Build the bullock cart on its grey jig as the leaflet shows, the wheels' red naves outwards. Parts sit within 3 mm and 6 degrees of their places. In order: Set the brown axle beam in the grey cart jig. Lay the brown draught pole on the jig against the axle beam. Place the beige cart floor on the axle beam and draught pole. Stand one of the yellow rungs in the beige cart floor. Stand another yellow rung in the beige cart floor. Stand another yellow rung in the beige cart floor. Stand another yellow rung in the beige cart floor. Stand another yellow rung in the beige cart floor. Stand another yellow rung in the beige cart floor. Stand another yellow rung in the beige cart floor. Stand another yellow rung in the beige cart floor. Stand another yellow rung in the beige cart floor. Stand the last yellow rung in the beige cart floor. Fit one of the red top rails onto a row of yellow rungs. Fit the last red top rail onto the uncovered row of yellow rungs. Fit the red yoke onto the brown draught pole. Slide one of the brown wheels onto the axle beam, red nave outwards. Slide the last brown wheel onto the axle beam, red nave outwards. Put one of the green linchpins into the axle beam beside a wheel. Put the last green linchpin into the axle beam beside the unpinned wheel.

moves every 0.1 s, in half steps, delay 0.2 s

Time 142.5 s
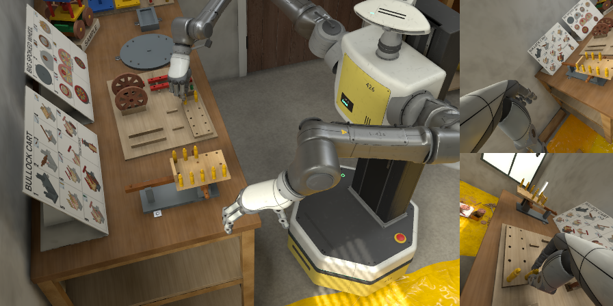C548 R448781573499600495474494404000t516537634i518560635m507547576r489544567e513710661 L506722400500600500600500495104t509510633i525388635m507387635r489387631e615684418

hold
Rt501510497m500500497r500501497
hold
Rt501510497i502490497m500500497r500501497
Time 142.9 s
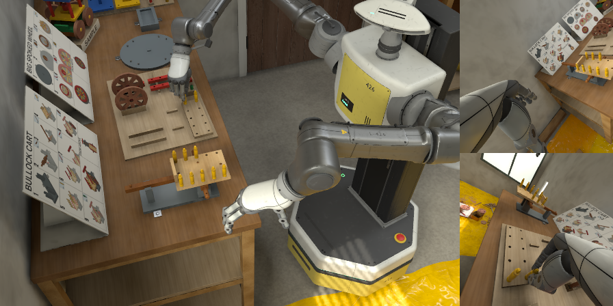C548 R448781573499600495474494404000t516537634i517561635m507547572r489544563e513710661 L506722400500600500600500495104t509510633i525388635m507387635r489387631e615684418

Rt501510497m500500497r500501498
Rt501510497
R502492499t500510497m500501498r500501499e494492492
R502482499t501510497r500501499
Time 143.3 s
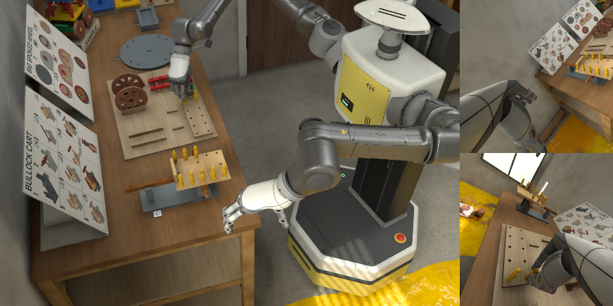C548 R448781573499600495474494404000t516537634i518561636m507547569r489545561e513710661 L506722400500600500600500495104t509510633i525388635m507387635r489387631e615684418

R502468499t501510497m500501499
R503458501
R507448490
R511440471
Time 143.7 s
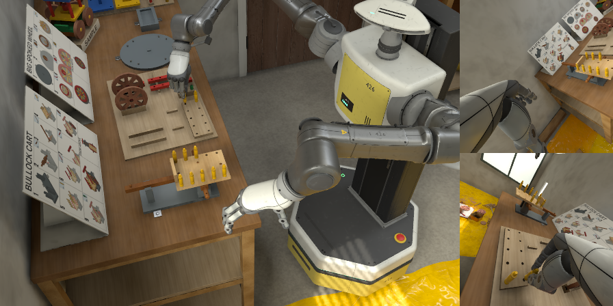C548 R448775573498600495474494404001t516537634i518561636m507548568r489546560e514708662 L506722400500600500600500495104t509510633i525388635m507387635r489387631e615684418

R521438438
R529438404
R537446381e453474440
R540454368e448470427
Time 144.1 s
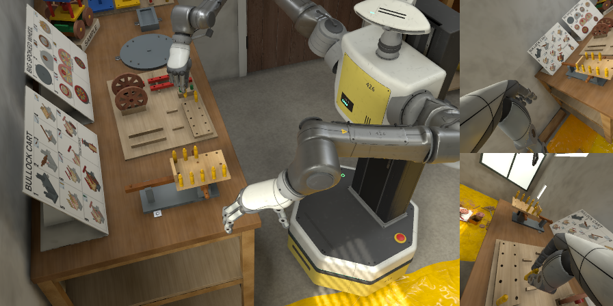C548 R452763561499600495474495404001t516537634i518561636m507548568r489546560e510705657 L506722400500600500600500495104t509510633i525388635m507387635r489387631e615684418

R543460365500500500500e446470417
R543466365e447472410
R544472367e450474402
R543478365e455474393
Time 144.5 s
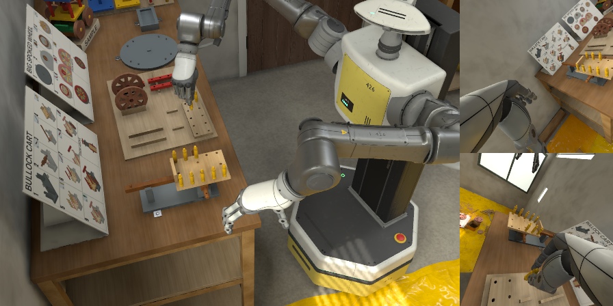C548 R460754533499600496474496404001t516537634i518561636m507548568r489546560e500699641 L506722400500600500600500495104t509510633i525388635m507387635r489387631e615684418

R541484366e459478389
R541492370e465484387
R535504392e474492402
R525514423e481500428
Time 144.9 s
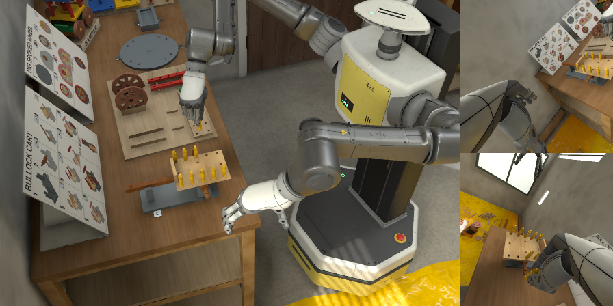C548 R468751504499600496474496404001t516537634i518561636m507548568r489546560e491693618 L506722400500600500600500495104t509510633i525388635m507387635r489387631e616684418

R514522459
R505524487
R501522502
R500516504
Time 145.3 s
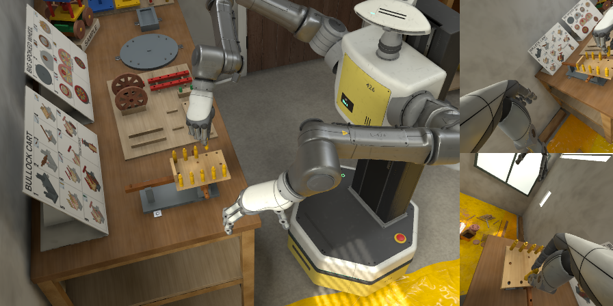C548 R472756493499600496474495404001t516537634i518561636m507548568r489546560e488694607 L506722400500600500600500495104t509510633i525388635m507387635r489387631e616683418

R501510502
hold
hold
hold
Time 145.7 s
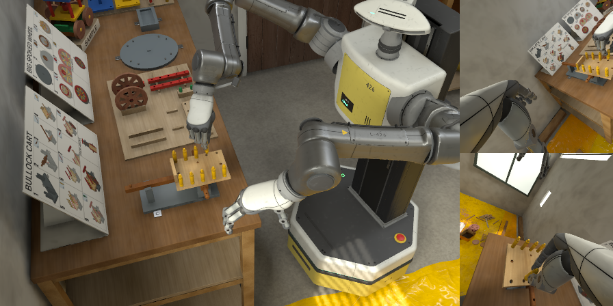C548 R472758493499600495474495404001t516537634i518561636m507548568r489546560e488695607 L506722400500600500600500495104t509510633i525388635m507387635r489387631e616683418

hold
hold
R502500504
R500500504
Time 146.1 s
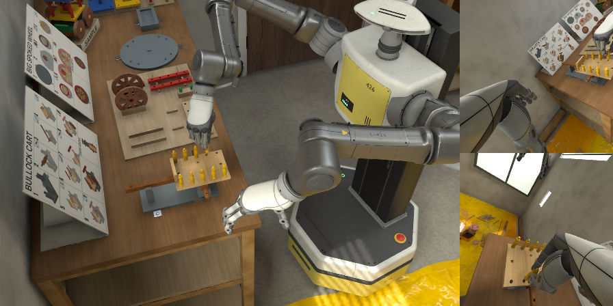C548 R472758493499600495474495404001t516537634i518561636m507548568r489546560e488695608 L506722400500600500600500495104t509510633i525388635m507387635r489387631e616683418

hold
hold
hold
R501502502
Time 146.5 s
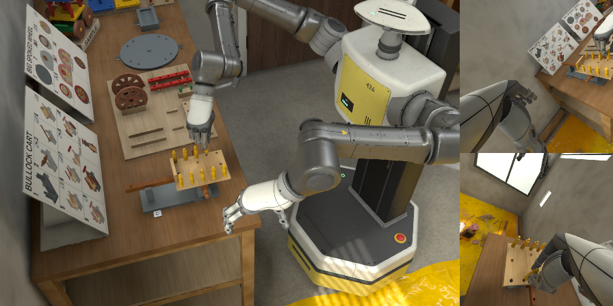C548 R471758493499600495474495404001t516537634i518561636m507548568r489546560e488695608 L506722400500600500600500495104t509510633i525388635m507387635r489387631e616683418

R501504502502500499500
R501510502
R501512502
R501514502
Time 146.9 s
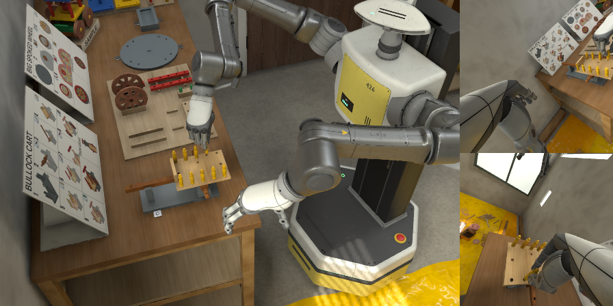C548 R471759493499600496474496404001t516537634i518561636m507548568r489546560e487696607 L506722400500600500600500495104t509510633i525388635m507387635r489387631e616683418

R501512502
R503508501
hold
hold
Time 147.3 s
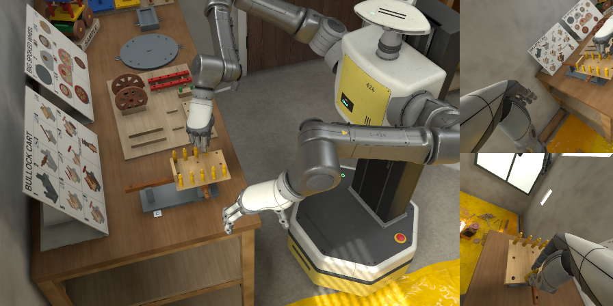C548 R471762493499600496474496404001t516537634i518561636m507548568r489546560e487697607 L506722400500600500600500495104t509510633i525388635m507387635r489387631e616683418

hold
Rt501505499i500495499
Rt500499500i500499500
Ri500501500
